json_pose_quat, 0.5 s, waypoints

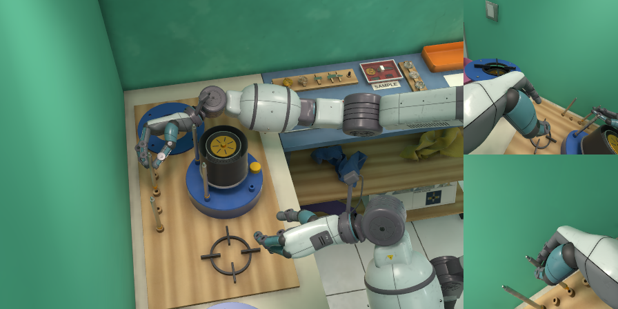R 1031 -296 966, 30 92 -24, 95 -31 -1, 6, tips 21 42 153, 29 68 155, 6 70 154. L 735 -13 1078, 49 -59 -64, -77 -64 0, 31, tips 21 -23 153, 22 -94 155, 9 -55 93. Base. Camera 852 490 2049, -3 -59 -81, -100 7 -1
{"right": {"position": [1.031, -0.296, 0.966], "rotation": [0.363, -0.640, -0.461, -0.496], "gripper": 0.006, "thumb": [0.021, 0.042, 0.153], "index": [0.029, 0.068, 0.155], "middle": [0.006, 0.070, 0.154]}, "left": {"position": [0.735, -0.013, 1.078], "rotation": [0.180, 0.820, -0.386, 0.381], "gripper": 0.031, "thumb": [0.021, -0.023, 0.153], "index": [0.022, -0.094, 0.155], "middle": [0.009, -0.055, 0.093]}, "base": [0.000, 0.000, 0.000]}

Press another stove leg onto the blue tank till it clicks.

{"right": {"position": [1.000, -0.368, 1.071], "rotation": [0.363, -0.639, -0.461, -0.497], "gripper": 0.000, "thumb": [0.023, 0.062, 0.146], "index": [0.029, 0.054, 0.149], "middle": [0.007, 0.065, 0.152]}, "left": {"position": [0.734, -0.014, 1.079], "thumb": [0.021, -0.022, 0.153]}}
